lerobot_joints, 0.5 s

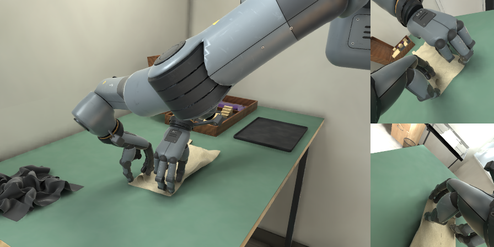R joints 79 14 -127 75 7 8 73, 425 143 804, 0 1 -100, -7 100 1, 36, tips 17 20 123, 26 73 124, 6 73 124, -13 40 66. L joints 37 39 -49 71 96 -68 -85, 529 158 803, -2 -5 -100, 21 98 -5, 36, tips 17 -21 123, 26 -73 124, 6 -73 124, -13 -40 67. Torso joints 760. Base. Camera 43 745 1224, 48 -81 -34, -85 -52 4
{"right_j1.pos": 79.1, "right_j2.pos": 13.9, "right_j3.pos": -126.6, "right_j4.pos": 74.9, "right_j5.pos": 6.8, "right_j6.pos": 8.4, "right_j7.pos": 73.2, "right_grip.pos": 38, "right_thumb_x.pos": 16.5, "right_thumb_y.pos": 20.3, "right_thumb_z.pos": 123.5, "right_index_x.pos": 25.9, "right_index_y.pos": 73.3, "right_index_z.pos": 124.3, "right_middle_x.pos": 5.6, "right_middle_y.pos": 72.8, "right_middle_z.pos": 124.3, "right_ring_x.pos": -13.1, "right_ring_y.pos": 40.2, "right_ring_z.pos": 66.4, "left_j1.pos": 36.6, "left_j2.pos": 38.7, "left_j3.pos": -49.2, "left_j4.pos": 70.8, "left_j5.pos": 96.4, "left_j6.pos": -67.8, "left_j7.pos": -84.7, "left_grip.pos": 37, "left_thumb_x.pos": 17.2, "left_thumb_y.pos": -21.1, "left_thumb_z.pos": 123.4, "left_index_x.pos": 25.9, "left_index_y.pos": -73.2, "left_index_z.pos": 124.4, "left_middle_x.pos": 5.6, "left_middle_y.pos": -73.4, "left_middle_z.pos": 124.3, "left_ring_x.pos": -13.1, "left_ring_y.pos": -40.4, "left_ring_z.pos": 67.0, "t1.pos": 759.9, "forward.pos": 0.0, "left.pos": 0.0, "turn_left.pos": 0.0}

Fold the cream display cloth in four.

{"right_j1.pos": 77.9, "right_j2.pos": 13.5, "right_j3.pos": -126.5, "right_j4.pos": 73.7, "right_j5.pos": 6.7, "right_j6.pos": 8.3, "right_j7.pos": 72.6, "right_grip.pos": 38, "right_thumb_x.pos": 17.2, "right_thumb_y.pos": 20.5, "right_thumb_z.pos": 123.0, "right_index_x.pos": 25.8, "right_index_y.pos": 73.4, "right_index_z.pos": 124.3, "right_middle_x.pos": 5.6, "right_middle_y.pos": 72.9, "right_middle_z.pos": 124.2, "right_ring_x.pos": -13.1, "right_ring_y.pos": 40.1, "right_ring_z.pos": 66.5, "left_j1.pos": 37.1, "left_j2.pos": 38.5, "left_j3.pos": -50.2, "left_j4.pos": 69.7, "left_j5.pos": 97.0, "left_j6.pos": -67.1, "left_j7.pos": -85.5, "left_grip.pos": 38, "left_thumb_x.pos": 17.3, "left_thumb_y.pos": -20.8, "left_thumb_z.pos": 123.4, "left_index_x.pos": 25.9, "left_index_y.pos": -72.9, "left_index_z.pos": 124.5, "left_middle_x.pos": 5.6, "left_middle_y.pos": -72.9, "left_middle_z.pos": 124.3, "left_ring_x.pos": -13.1, "left_ring_y.pos": -40.3, "left_ring_z.pos": 67.3, "t1.pos": 762.0, "forward.pos": 0.0, "left.pos": 0.0, "turn_left.pos": 0.0}
